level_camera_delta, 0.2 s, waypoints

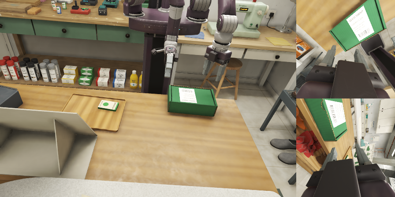R 139 534 902, -10 37 -92, -4 -93 -37, 60. L 320 475 794, -1 100 -5, -65 3 76, 60. Base. Camera 1473, 4 62 78, 100 -7 0

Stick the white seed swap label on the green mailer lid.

done
